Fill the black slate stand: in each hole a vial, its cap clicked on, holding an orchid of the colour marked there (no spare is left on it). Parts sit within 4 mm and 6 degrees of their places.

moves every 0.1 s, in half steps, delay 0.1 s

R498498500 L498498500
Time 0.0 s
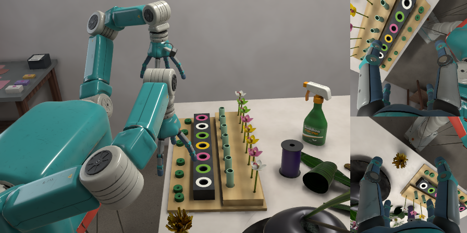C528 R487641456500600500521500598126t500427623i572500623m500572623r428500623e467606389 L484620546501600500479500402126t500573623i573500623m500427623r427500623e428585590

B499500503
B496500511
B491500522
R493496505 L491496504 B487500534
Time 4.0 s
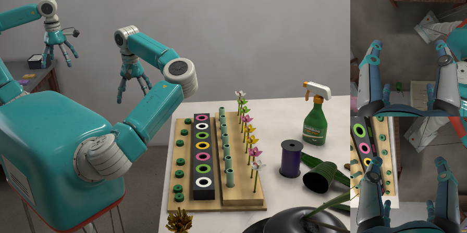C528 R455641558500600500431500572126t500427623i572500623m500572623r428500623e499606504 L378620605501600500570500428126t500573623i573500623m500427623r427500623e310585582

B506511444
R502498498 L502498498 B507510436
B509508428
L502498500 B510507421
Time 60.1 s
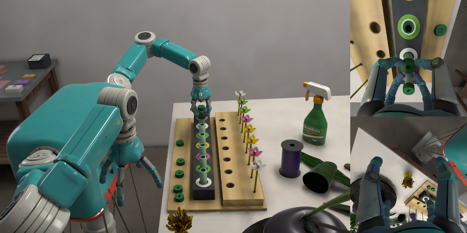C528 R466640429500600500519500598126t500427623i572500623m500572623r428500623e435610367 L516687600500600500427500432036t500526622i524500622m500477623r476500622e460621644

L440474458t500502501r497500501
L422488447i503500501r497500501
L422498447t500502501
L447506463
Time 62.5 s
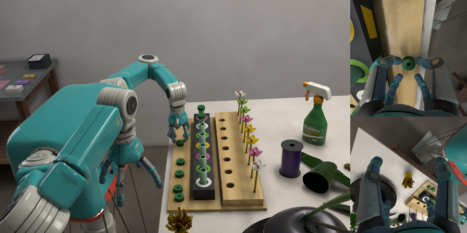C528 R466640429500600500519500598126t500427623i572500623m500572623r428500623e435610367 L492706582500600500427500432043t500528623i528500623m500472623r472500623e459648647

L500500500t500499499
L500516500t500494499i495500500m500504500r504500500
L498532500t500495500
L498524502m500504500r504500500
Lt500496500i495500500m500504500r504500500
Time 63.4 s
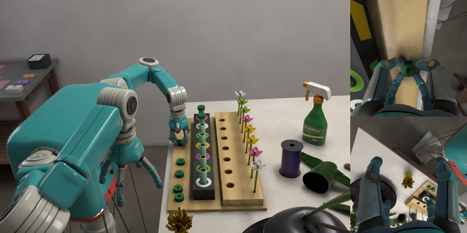C528 R466640429500600500519500598126t500427623i572500623m500572623r428500623e435610367 L492711582500600500427500432030t500520624i521500624m500477623r477500623e458651647

L500412500t500492496i489500494m500511495r510500495
L504398499t500488495i483500492m500517493r515500493e505448497
L528404496m500516493r515500493e525476489
L556422496
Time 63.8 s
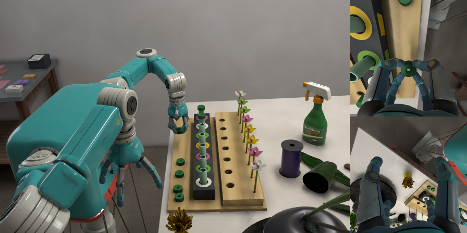C528 R466640429500600500519500598126t500427623i572500623m500572623r428500623e435610367 L492693582500600500427500432027t500519623i520500623m500479622r479500622e459640647

L581454494
L592482492e564524470
L577500493e549512474
L552510495
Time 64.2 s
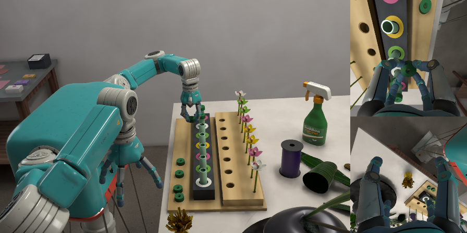C528 R466641429500600500519500598126t500427623i572500623m500572623r428500623e435610367 L509683581500600500427500432027t500519623i519500623m500479622r479500622e471643642

L525508498
hold
hold
hold
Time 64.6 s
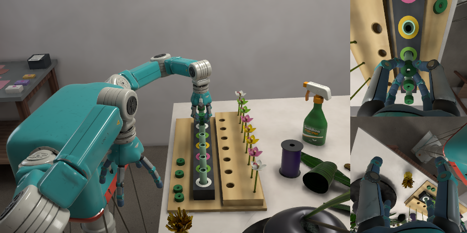C528 R466640429500600500519500598126t500427623i572500623m500572623r428500623e435610367 L516684580500600500427500432027t500519623i519500623m500479622r479500622e476645639

hold
L498508500t500487493i481500490m500519491r518500491
L498520498t500479488i471500482m500529483r528500483
L498526498t500477486i468500478m500532479r532500479
L498526500t500477486i468500478
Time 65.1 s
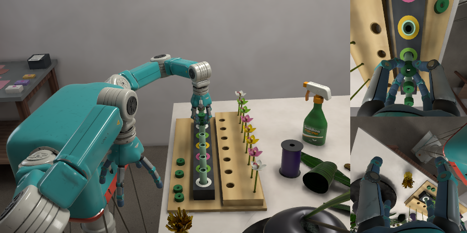C528 R466640429500600500519500598126t500427623i572500623m500572623r428500623e435610367 L516687580500600500427500432026t500519622i519500622m500479622r480500622e476646639

L498526502m500532479
L498530502
L498530502i468500478
L500530502
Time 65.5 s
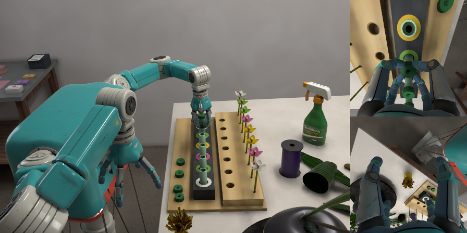C528 R465640429501600500519500598126t500427623i572500623m500572623r428500623e435610367 L516690580501600500427501432025t500518622i519500622m500479622r480500621e475648639

hold
hold
L498512502t500482490i475500485m500526485r525500486
L500498502t500494497i490500496m500510496r510500496
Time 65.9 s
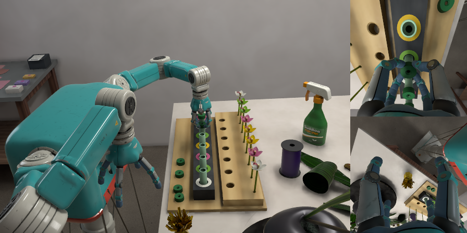C528 R465640429501600500519500598126t500427623i572500623m500572623r428500623e435610367 L516690580501600500427501432026t500518622i519500622m500479622r480500621e475648639

L500498502t500501500i501500500m500500501r499500500
L498496500t500502500i501500500m500498500r498500500
Lt500503500i502500500m500497500r497500500
L498492502t500503500i503500500m500496500r497500500
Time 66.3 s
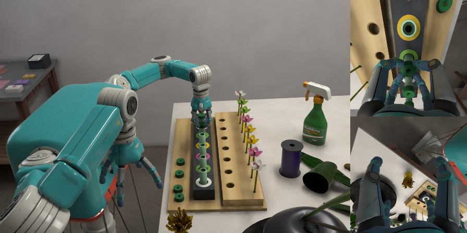C528 R466640429500600500519500598126t500427623i572500623m500572623r428500623e435610367 L516689580500600500427500432030t500521622i521500622m500477623r477500622e475647639

L498476502t500505500i507500500m500495500r495500500
L495462495t500505501r496500501e504474499
L478466470t500504501i505500501e513476495
L459476446m500499501e526488485
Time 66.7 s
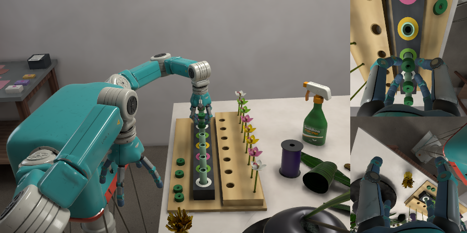C528 R466640429500600500519500598126t500427623i572500623m500572623r428500623e435610367 L515684578500600500427500432040t500526623i527500622m500473622r473500622e476644639

L446486430e539490472
L442494421t500501500e549502464
L439502418e559516450
L440506421e560508444
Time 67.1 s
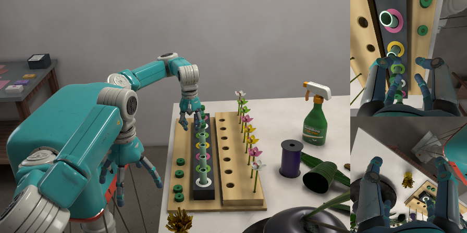C528 R466640429500600500519500598126t500427623i572500623m500572623r428500623e435610367 L503682562500600500427500432043t500528623i528500623m500472623r472500623e484643633

L450528431e551516448
L459554446e538538451
L475576468e516552475
L489586487e496560491
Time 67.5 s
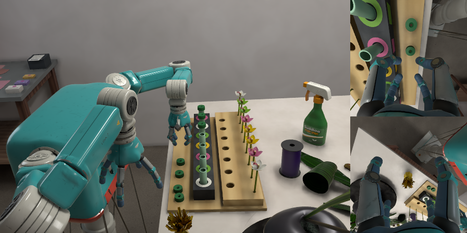C528 R466640429500600500519500598126t500427623i572500623m500572623r428500623e435610367 L493691548500600500426500432043t500528623i528500623m500472623r472500623e495647621

L496574499e487550501
L498552502
L500526500
L500506500
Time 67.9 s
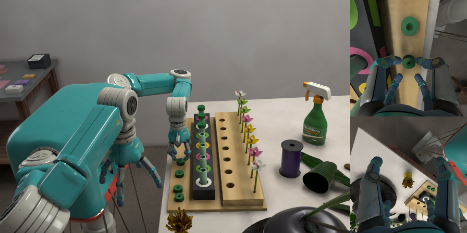C528 R466640429500600500519500598126t500427623i572500623m500572623r428500623e435610367 L492706548500600500426500432043t500528623i528500623m500472623r472500623e494658620

hold
hold
L498516500t500495500i495500500m500506500r504500500
L496534499
L496524499t500495500i495500500m500506500r504500500
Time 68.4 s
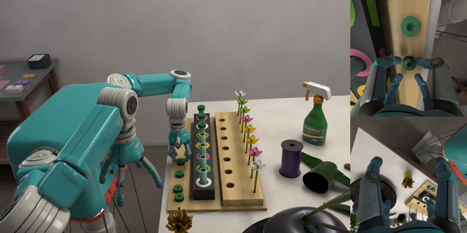C528 R466640429500600500519500598126t500427623i572500623m500572623r428500623e435610367 L493708548500600500427500432041t500527623i528500623m500473623r473500623e494659620

L498506500t500495500i495500500m500506500r504500500
Lt500495500i495500500m500506500r504500500
L498492500t500501500i495500500m500501499r504500500
L498466500t500501500i499500500r505500500
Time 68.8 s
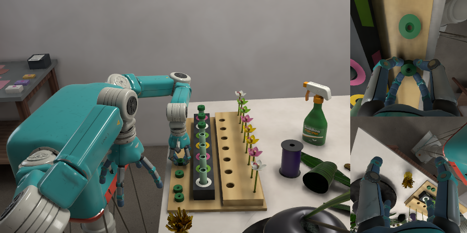C528 R466640429500600500519500598126t500427623i572500623m500572623r428500623e435610367 L492711547500600500426500432030t500522624i522500624m500478624r477500623e493662620

L500434502t500495498i495500497m500507497r504500498
L500406502t500490497i488500495m500514495r510500496
L505394503t500487495i482500492m500519492r515500493
L529406517t500487494m500519491r516500492
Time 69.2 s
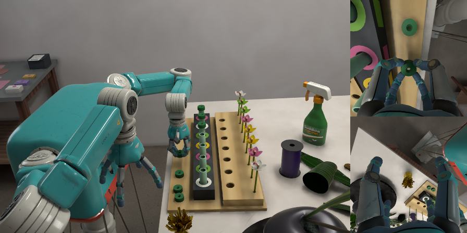C528 R466640429500600500519500598126t500427623i572500623m500572623r428500623e435610367 L492698548500600500427500432028t500521623i521500623m500480623r479500623e495654620

L554426533i483500492
L574456545
L583484550t500488495r515500493
L572504543
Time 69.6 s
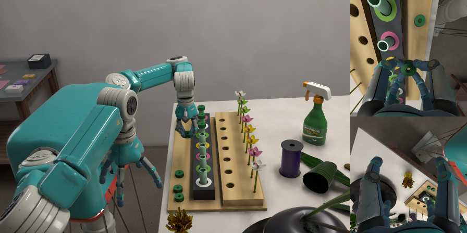C528 R466640429500600500519500598126t500427623i572500623m500572623r428500623e435610367 L503682554500600500427500432027t500521623i520500623m500480623r480500622e493643625

L549512530
L524508514
hold
hold
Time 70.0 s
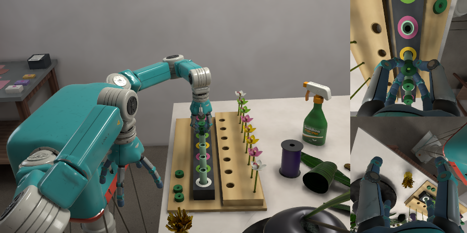C528 R466640429500600500519500598126t500427623i572500623m500572623r428500623e435610367 L515684561500600500427500432027t500521623i520500623m500480623r480500622e490643628

L498498500
hold
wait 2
L496496499
hold
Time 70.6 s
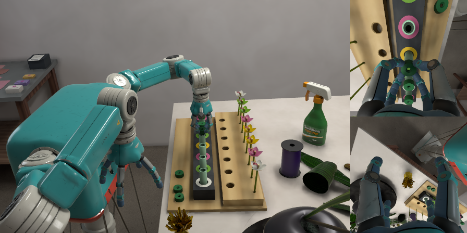C528 R466640429500600500519500598126t500427623i572500623m500572623r428500623e435610367 L515684561500600500427500432027t500521623i520500623m500480623r480500622e490643628

L498498500
hold
hold
L500510502t500481490i475500486m499528484r523500487
L500520502t500475485i467500478m499535475r531500479
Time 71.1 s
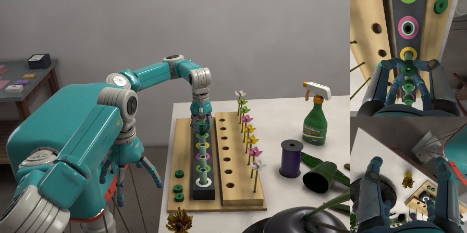C528 R466640429500600500519500598126t500427623i572500623m500572623r428500623e435610367 L515685561500600500427500432027t500521623i520500623m500480623r480500622e490643628

L500524500t500475484i467500477m499536474r532500478
L500526500m499535474r531500479
L498528500t500475485
L498532502500498500500m499536474
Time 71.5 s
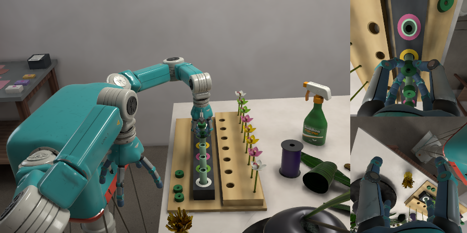C528 R466640429500600500519500598126t500427623i572500623m500572623r428500623e435610367 L515690561501600500427500432025t500520622i519500622m500481623r481500622e489646628

L497532503i467500477m500535476
L499530504
hold
hold
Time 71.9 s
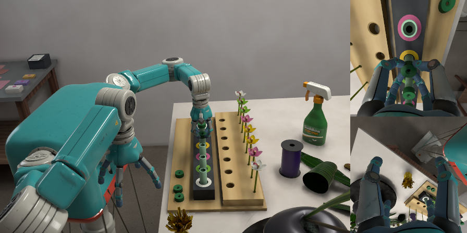C528 R465640429501600500519500598126t500427623i572500623m500572623r428500623e435610367 L515690560502600499427501432026t500520622i519500622m500481622r480500621e489646628

L497514503t500481490i474500485m500528484r525500487
L497500505t500493497i490500496m500511496r509500497
L499498504t500501500i501500500m500499500r499500500
L500498502t500502500i502500500m500498500r498500500
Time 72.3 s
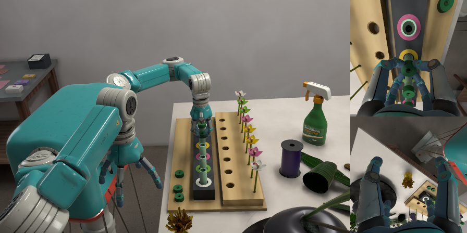C528 R466641429500600500519500598126t500427623i572500623m500572623r428500623e435610367 L515689561500600500427500432027t500521622i520500622m500480623r480500622e489646628

L498496500t500503500i502500500m500497500r498500500
L498492500t500504500i503500500m500497500r497500500
L498478500t500505500i506500500m500493500r494500500
L495464495m500494500r495500501
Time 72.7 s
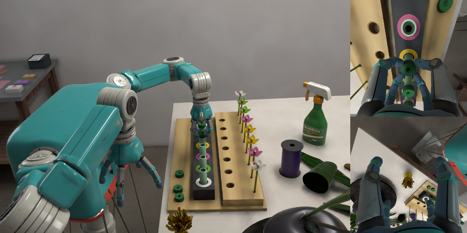C528 R466640429500600500519500598126t500427623i572500623m500572623r428500623e435610367 L515688561500600500427500432035t500525623i523500622m500477623r477500622e489646628

L478464472i504500501m500496500
L457474445e532482468
L445488428e541478454
L440494421r499500500
